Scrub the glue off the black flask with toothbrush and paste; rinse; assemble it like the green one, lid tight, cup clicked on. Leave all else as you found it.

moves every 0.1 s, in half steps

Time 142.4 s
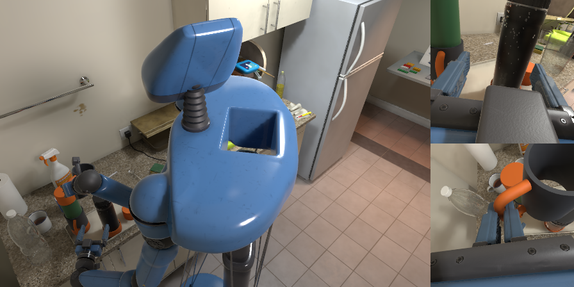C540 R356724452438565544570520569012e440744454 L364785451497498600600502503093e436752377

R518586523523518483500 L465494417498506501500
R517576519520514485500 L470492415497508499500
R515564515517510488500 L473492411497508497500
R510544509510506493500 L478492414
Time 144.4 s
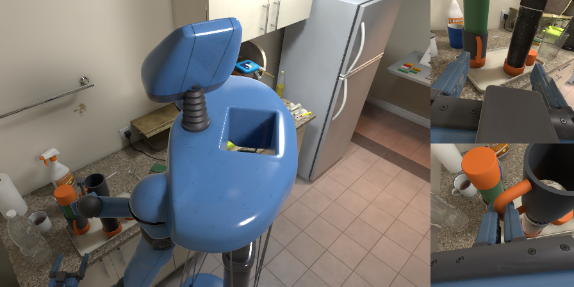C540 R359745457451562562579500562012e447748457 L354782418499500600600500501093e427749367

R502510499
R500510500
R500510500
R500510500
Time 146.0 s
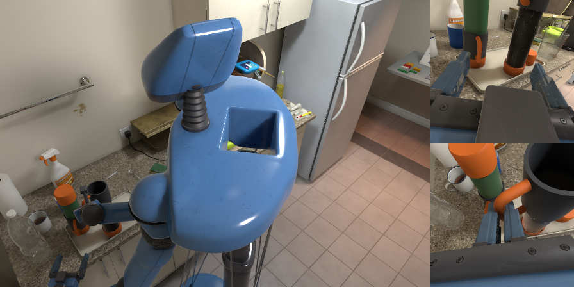C540 R359757457451562562579500562012e451750460 L354782418499500600600500501093e427749367

R500554500
R500566500
R502578499
R502584499
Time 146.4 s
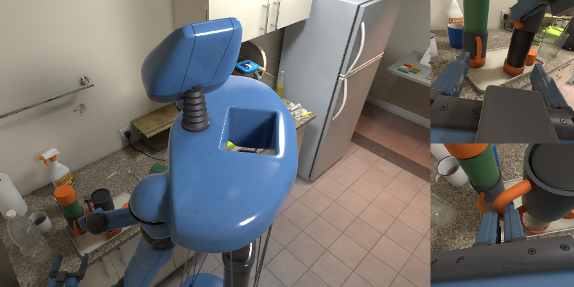C540 R359772457452562562579500561012e454751462 L354782418499500600600500501093e427749367

R500586500
R500588500
R502582499
R501574497
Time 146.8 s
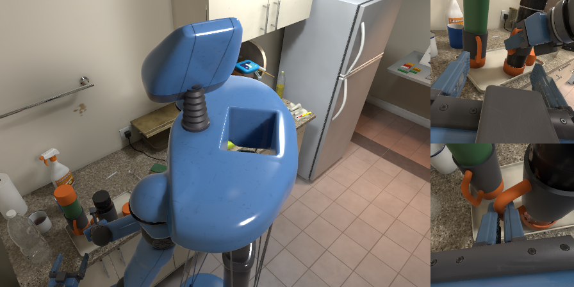C540 R359791457451562562579500562012e456752463 L354782418499500600600500501093e427749367

R500558500
R500540500
R500524500
R499512498500500500520
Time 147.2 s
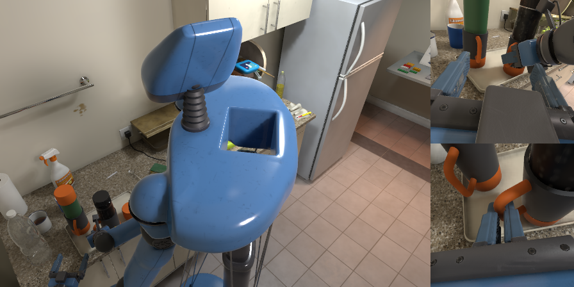C540 R359801457451562562579500562012e455752462 L354782418499500600600500501093e427749367

R500504500
hold
hold
hold
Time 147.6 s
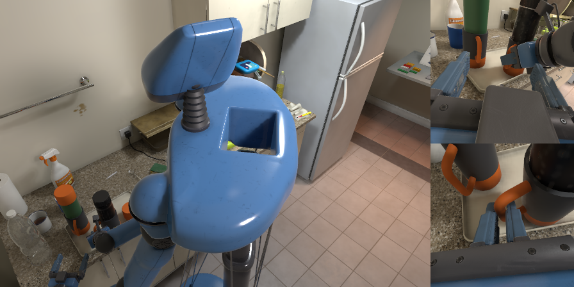C540 R359802457451562562579500562023e455752462 L354782418499500600600500501093e427749367

hold
R502500499
hold
hold
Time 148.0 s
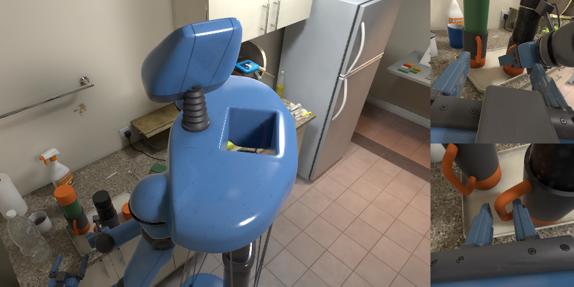C540 R359802457451562562579500562032e455752462 L354782418499500600600500501093e427749367

hold
hold
R507490491
R516480482499500498500
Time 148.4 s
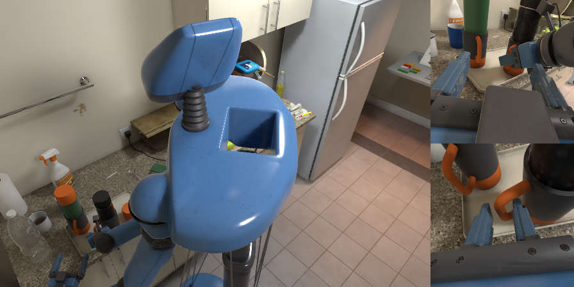C540 R360801456451562562579500562032e455752462 L354782418499500600600500501093e427749367

R532472473498500494500
R548472475496500491509
R571488498489502479500
R592508526481504465530
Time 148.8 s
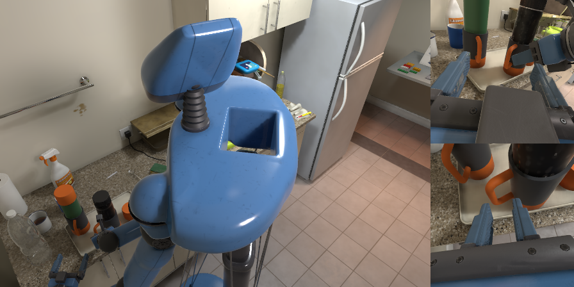C540 R371797452457569559579496562032e461753464 L354783417499500600600500501093e427749367

R603518554476504465500
R604522575479500472540
R589518592485492485500
R566512604490488498527
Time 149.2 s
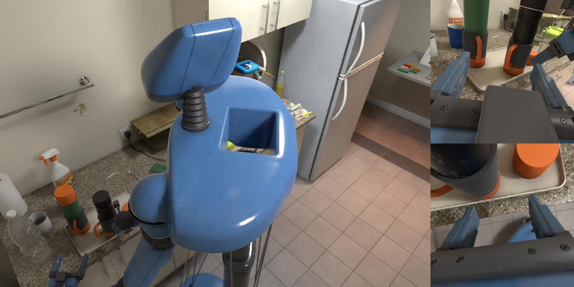C540 R392801467472584546576490564079e479756477 L354783418499500600600500501093e427749367

R532502610494486507500
R502494608497486512500
R483492583497492512500
R475494554498498510500
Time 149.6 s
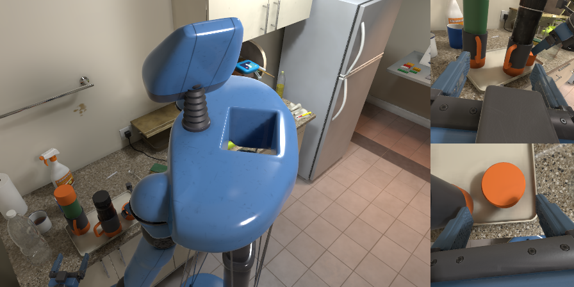C540 R395800489463584539570498571094e496755480 L354782418499500600600500501093e427749367

R481496528501500506500
hold
hold
hold
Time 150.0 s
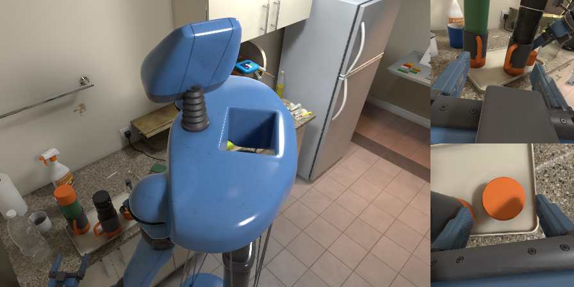C540 R393800493460583539570500571094e495755479 L354783417499500600600500501093e427749367

R497508503
R493522505
R489536509
R486546513
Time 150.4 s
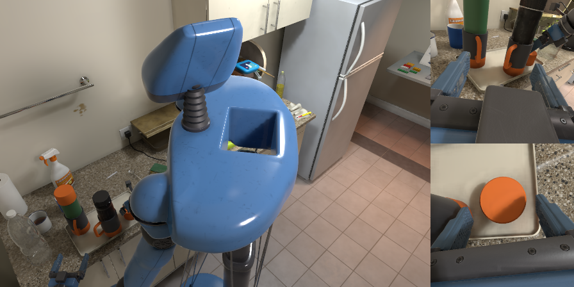C540 R391805494460583540570500571094e494755479 L354782418499500600600500501093e427749367

R486546513
R488540512
R488534512
R488528512
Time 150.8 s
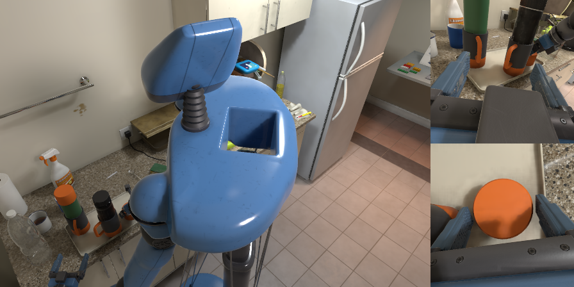C540 R388814497460583540570500571094e491756478 L354782418499500600600500501093e427749367

R491520508
R496514506
hold
R500502500
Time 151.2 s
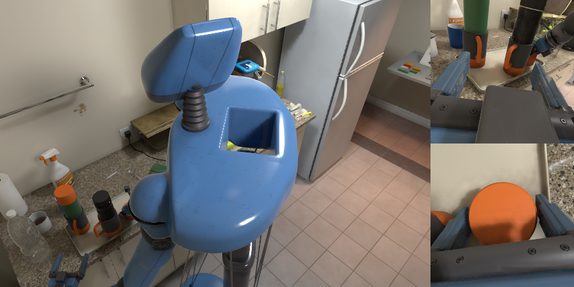C540 R387817498460583540570500571094e489756478 L354783418499500600600500501093e427749367

R500500500500500500460
R500498500500500500460
R500498500500500500460
hold
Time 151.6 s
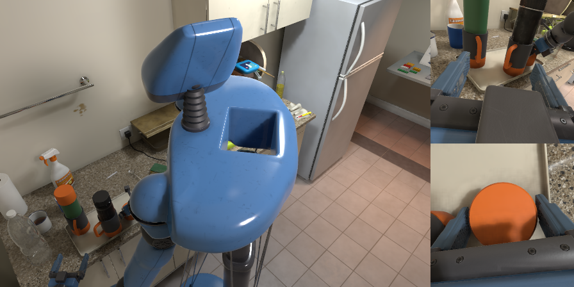C540 R387817498460583540570500571087e489756478 L354782418499500600600500501093e427749367

R500500500500500500460
R500500500500500500490
R500500500498500501490
R500500500498500501490
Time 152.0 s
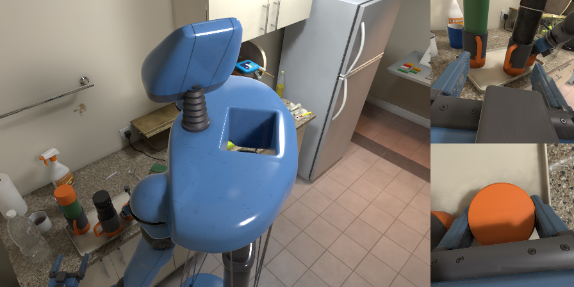C540 R387817498460583539570500571081e489756478 L354782418499500600600500501093e427749367

hold
hold
hold
hold
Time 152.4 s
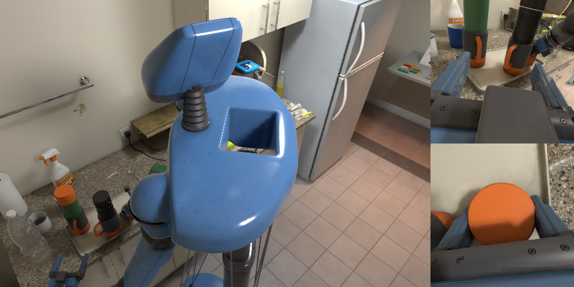C540 R387817498460583539570500571081e489756478 L354782418499500600600500501093e427749367

R500486500
R500470500501498502500
R503446497502498504500
R507422491502496506500
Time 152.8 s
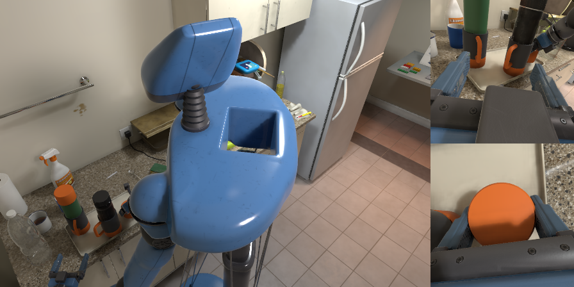C540 R387811498459582539570501572081e491756478 L354783418499500600600500501093e427749367

R511404485503492507500
R513394479504490509500
R513388475503490507500
R511386474503488503500
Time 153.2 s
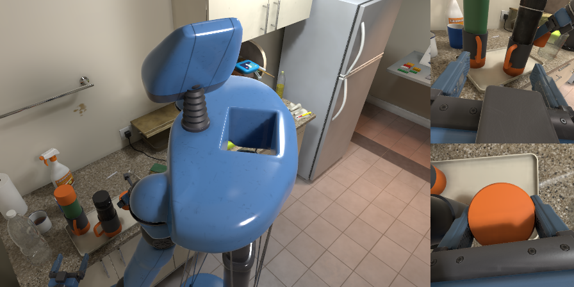C540 R390788494451579538564503576081e497755479 L354782418499500600600500501093e427749367

R509388475502486504500
R507396475499482509500
R505422481498484510500
R503448486497488508500
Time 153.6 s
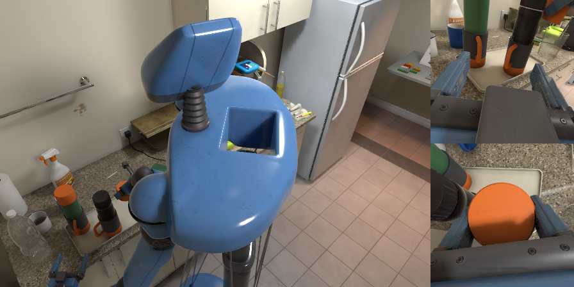C540 R391766488443576532555506584081e497755480 L354783418499500600600500501093e427749367

R499472494498494505500
R500492500501498502500
hold
hold
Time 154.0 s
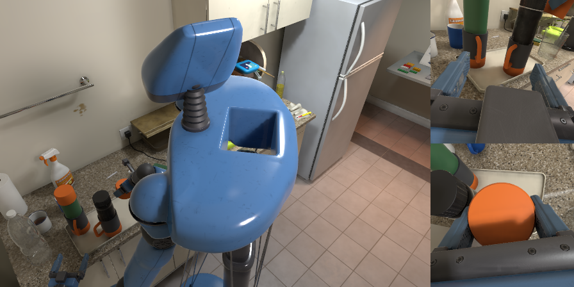C540 R392763488441575530552508585081e497754480 L354782418499500600600500501093e427749367

hold
hold
R496486500503500501500
R490470498504500500500
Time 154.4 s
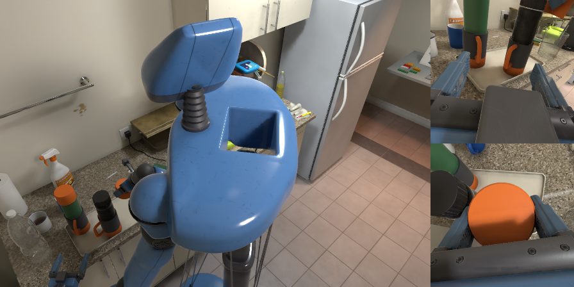C540 R391762488440574530552507585081e497755480 L354782418499500600600500501093e427749367

R481452491507500497500
R471444482508498494500
R457450471504494490500
R447462462501492487500
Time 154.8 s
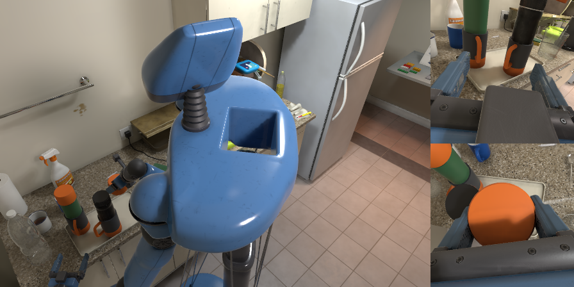C540 R385751484443575532550501587081e480756477 L354782418499500600600500501093e427749367

R439480459496488486500 L500500500
R435496460493484488500
R444510470494484492500
R458518479495486493500
